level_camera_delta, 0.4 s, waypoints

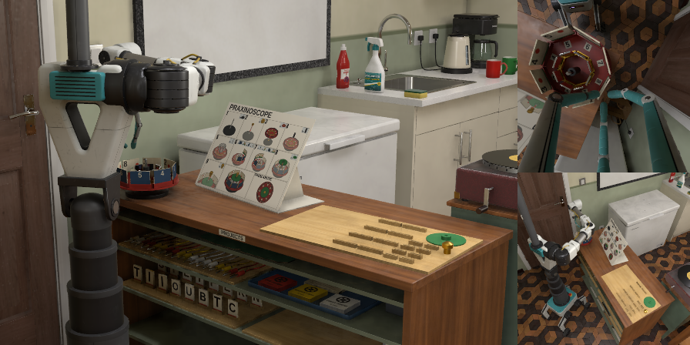R -421 576 2634, 0 100 0, -64 0 77, 18, tips 0 -16 199, 13 8 199, -13 8 199. Base. Camera 1543, 0 25 97, 100 0 0

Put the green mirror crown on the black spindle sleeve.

R501500499500500500499t500500500i500500500m501501500 B487466500
